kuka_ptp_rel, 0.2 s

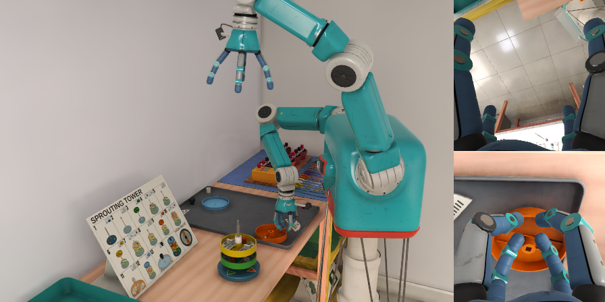R joints 81 45 -115 133 56 -60 89, 256 -187 61, 0 -1 -100, 92 39 0, 22, tips 0 -18 123, 18 0 123, 0 18 123, -18 0 123. L joints 161 52 -145 48 -29 116 -82, 395 334 716, 9 0 -100, 0 -100 0, 126, tips 0 73 123, 73 0 123, 0 -73 123, -73 0 123. Torso joints 523. Base. Camera 327 1466 916, 9 -95 -31, -100 -8 -2

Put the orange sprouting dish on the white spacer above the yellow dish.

R: PTP_REL {A1 -1.01, A2 -0.30, A3 -0.11, A4 -0.87, A5 -0.76, A6 0.16, A7 0.34}
R: GRIP(22.4)
